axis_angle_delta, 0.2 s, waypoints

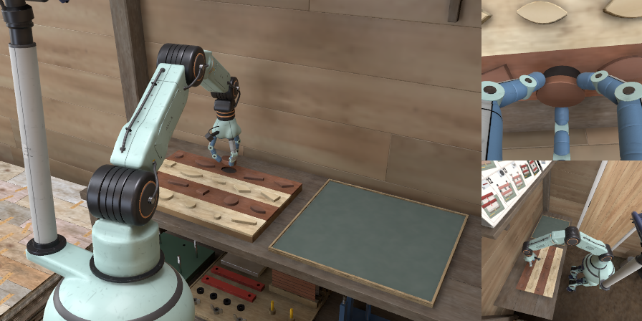R 593 138 75, 0 0 -100, 57 82 0, 41, tips 0 -30 147, 24 14 146, -25 14 146. Base. Camera -700 -723 904, 75 47 -48, 52 -86 -3

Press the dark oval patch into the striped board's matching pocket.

position: 0.1 0.1 0.0; rotation: 0.49 -0.48 0.73 0.4; gripper: 2.7; thumb: 0.0 0.2 0.0; index: -0.4 -0.2 -0.1; middle: 0.4 -0.2 -0.1
